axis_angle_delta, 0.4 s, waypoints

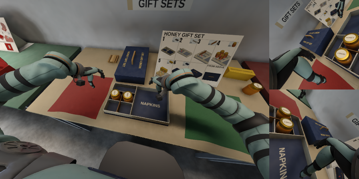R 463 -10 105, 5 2 -100, 80 60 5, 81, tips 13 -9 104, 18 87 105, 3 88 106. L 429 300 143, 0 -1 -100, -97 26 0, 63, tips 13 -1 105, 17 -78 106, 4 -77 105. Base. Camera 163 20 510, 56 16 -82, 22 -97 -4

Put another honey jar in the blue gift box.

right position: 4.1 -14.0 -0.2; rotation: 0.11 -0.23 -0.97 8.5; thumb: 0.0 -0.1 0.0; index: 0.0 0.0 0.0; middle: 0.0 0.0 0.0
left position: 0.0 0.0 0.0; rotation: -0.24 0.01 -0.97 0.1; gripper: 6.4; thumb: 0.0 0.0 0.0; index: 0.0 0.0 0.0; middle: 0.0 0.0 0.0
base: 0.0 0.0 0.0
